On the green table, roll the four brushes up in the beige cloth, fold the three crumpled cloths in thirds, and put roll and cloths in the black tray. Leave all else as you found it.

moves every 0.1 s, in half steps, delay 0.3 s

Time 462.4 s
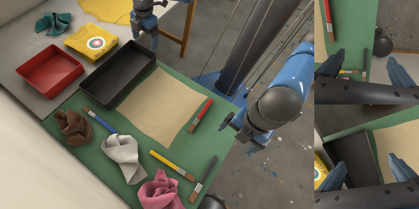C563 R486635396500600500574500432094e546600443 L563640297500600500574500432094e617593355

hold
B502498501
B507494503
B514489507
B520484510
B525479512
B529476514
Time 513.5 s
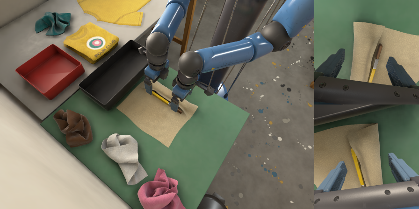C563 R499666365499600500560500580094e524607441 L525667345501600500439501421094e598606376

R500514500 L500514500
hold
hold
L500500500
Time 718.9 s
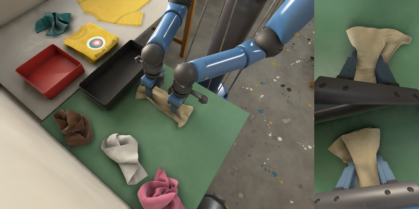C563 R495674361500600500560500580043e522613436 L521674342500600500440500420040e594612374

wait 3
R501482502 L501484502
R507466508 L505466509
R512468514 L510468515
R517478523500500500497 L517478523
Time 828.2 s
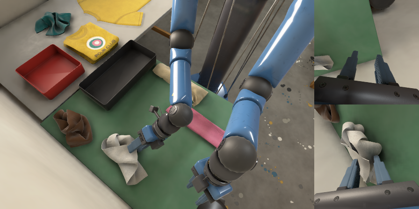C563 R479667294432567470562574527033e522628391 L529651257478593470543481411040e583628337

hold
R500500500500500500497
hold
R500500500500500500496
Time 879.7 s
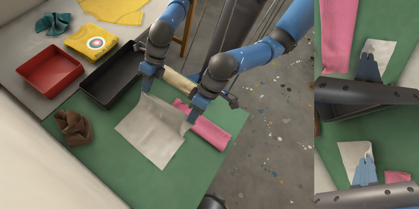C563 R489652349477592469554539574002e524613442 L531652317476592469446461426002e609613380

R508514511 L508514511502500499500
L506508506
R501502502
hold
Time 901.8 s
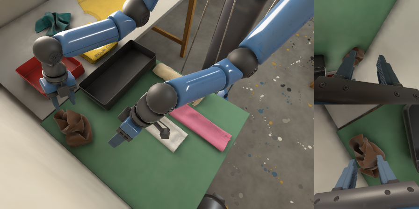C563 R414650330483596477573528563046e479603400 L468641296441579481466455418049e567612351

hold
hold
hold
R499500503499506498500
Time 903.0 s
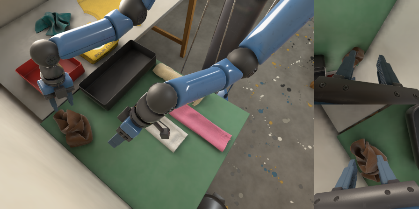C563 R411653330484596478577526558043e478601399 L468641296441579481466455418049e567612351

R491506505492532493497
R490504503492532493500
R490504503493534492500
R490504503492536493500
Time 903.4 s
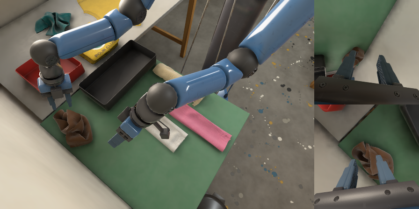C563 R409654331483596477590525537040e477601400 L468641296441579481466455418049e567612351

R490506503492536493500
R491506505492534493500
R491504505492534493496
R491506505491534491500
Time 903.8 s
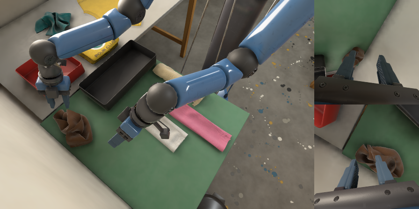C563 R406655332482595476597521510040e476601400 L468641296441579481466455418049e567612351

R490506503491532491500
R490506503492532493500
R490504503492530493500
R493504504493528492500
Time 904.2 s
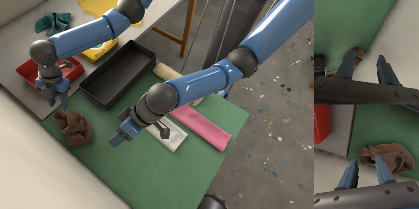C563 R404657333481595474597514480036e475600401 L468641296441579481466455418049e567612351

R493504504494528494500
R493504504494524494500
R495502503494522494497
R494500501495520496500
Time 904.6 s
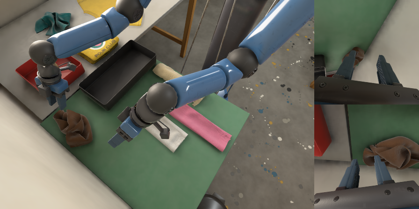C563 R402658333481594473592508461036e474600401 L468641296441579481466455418049e567612351

R496502502495516496500
R496502502496512497500
R498502501497510499500
R498500501
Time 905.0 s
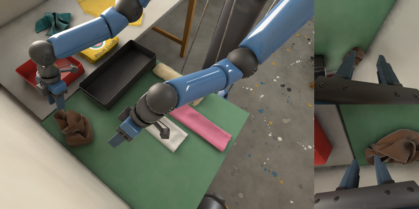C563 R401659334480594473584502446033e474600402 L468641296441579481466455418049e567612351

hold
hold
hold
R494512494497500499500
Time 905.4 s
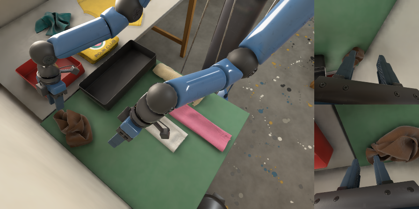C563 R401659334479594472581501441033e474600402 L468641296441579481466455418049e567612351

R490524485495500503500
R486528483495500503500
R486528483495500503500
R489522488
R496518493496500502500
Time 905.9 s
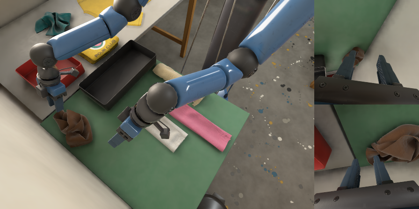C563 R399662333479593471581500441033e473598401 L468640296441579481466455418049e567612351

R497514495
R497514495
R494514494
R497516495498500501495
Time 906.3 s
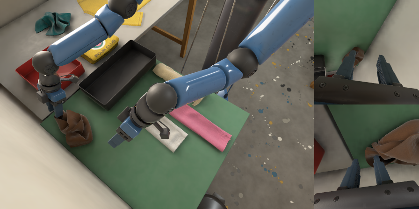C563 R397667330477592468581499441033e470593399 L468641296441579481466455418049e567612351

hold
R504502498
hold
R505500497500500500495
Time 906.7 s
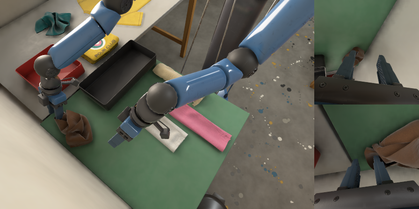C563 R396671328477591467581499441033e466587396 L468641296441579481466455418049e567612351

hold
R504498498500500500495
R504498498
R505500497500500500495
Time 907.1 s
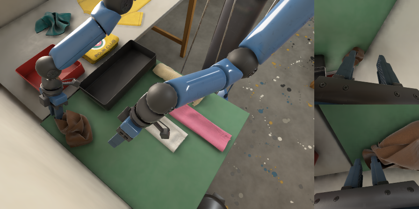C563 R397671328477591467581499441023e467588396 L468641296441579481466455418049e567612351

hold
R504498498500500500496
R504498498
R504500498500500500497
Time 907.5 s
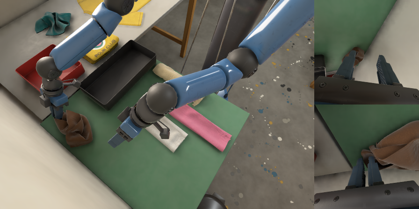C563 R397671327477591467581499441013e468589396 L468641296441579481466455418049e567612351

hold
hold
hold
R502498499500500500497
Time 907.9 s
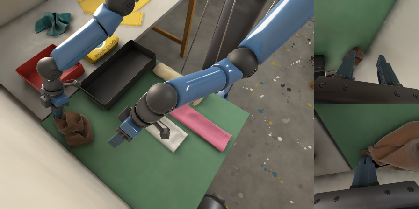C563 R398671327477591467581499441002e468589396 L468641296441579481466455418049e567612351

hold
R500500500
R501500502500500500505
hold
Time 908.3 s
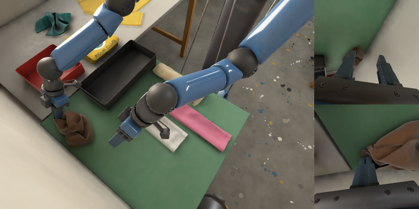C563 R398671327477591467581499441002e468589396 L468641296441579481466455418049e567612351

hold
R500500500
hold
hold
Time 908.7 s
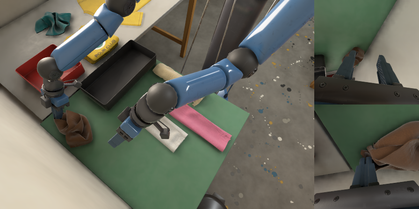C563 R398671327476591467581499441002e469590396 L468641296441579481466455418049e567612351

L500498500
R500490500e500490500 L500490500e500492500
R500474500e500476500 L500474500e500476500
R501458502e504468503 L501458502e500464500
R502450504e505470504 L501450502e500458500
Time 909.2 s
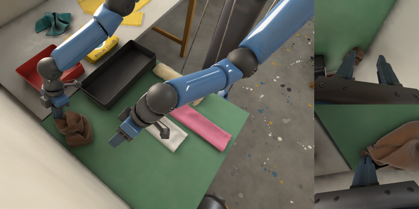C563 R398671327477591467581499441002e468589396 L468640296441579481466455418049e567612351

R501450502e505468504 L501450502e499458498
R500456500e503464501 L500456500e500460500
R500462500e500460500 L500462500e502462499
R500462500e500460500 L500462500e502462499
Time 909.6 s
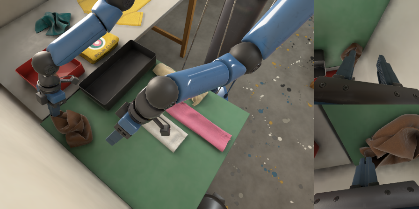C563 R398663327477591467581499441002e469584396 L468632296441579481466455418049e567605351

R500464500e498456496 L500466500e503462501
R500478500e493452492 L500478500e503468501
Re494472494 Le503486501
hold
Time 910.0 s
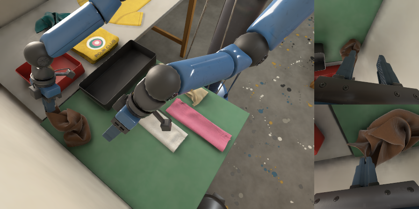C563 R398654327477591467581499441002e469576397 L468623296441579481466455418049e567596351

R500500500
L500498500
hold
hold
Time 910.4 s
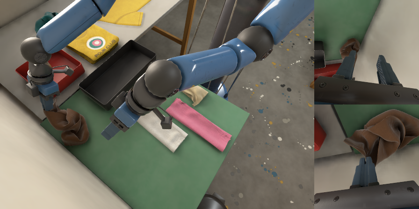C563 R398651327477591467581499441002e468569396 L468621296441579481466455418049e567592351

hold
hold
hold
R502496499 L504500498501500502500
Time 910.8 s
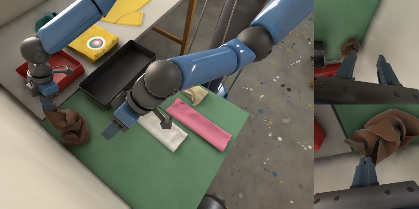C563 R398651327477591467581499441002e468570396 L468620296441579481466455418049e567592351

R508480498496500502500 L515502494504500503500
R515460494493498504500 L528502489506502503500
R524442494490496503500 L543502483510504506500
R530430493489494504500 L552504478513504507500
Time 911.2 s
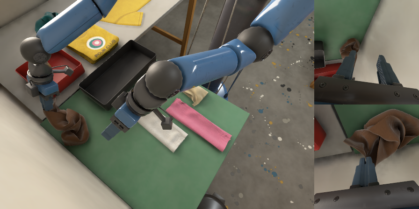C563 R398650327477591467581499441002e469570396 L468621296441578482466455417049e567592351

R535426490489494504500 L557506478515504508500
R537424489489494504500 L557506478515504508500
R539428488490494503500 L554506478515504508500
R541436487492492502500 L549506482514504508500
